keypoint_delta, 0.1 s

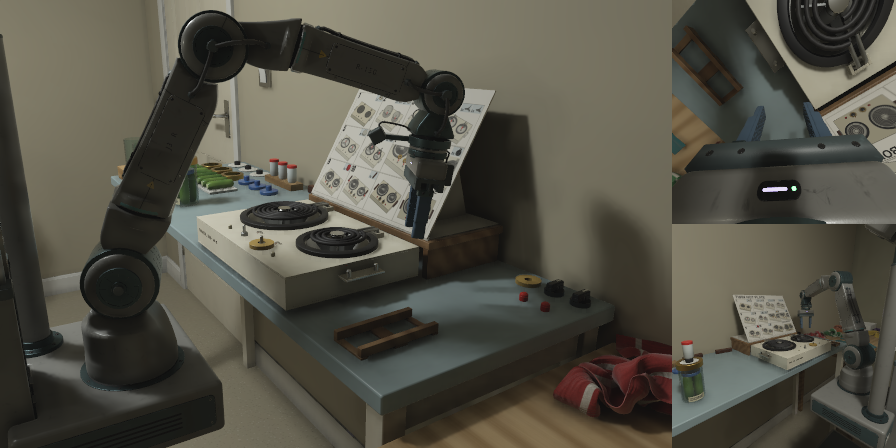R 135 287 930, -12 99 -1, -4 0 100, 55. Base. Camera 412, 0 29 96, 100 0 0

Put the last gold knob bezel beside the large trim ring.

R547500495541503503513502499 B500500500
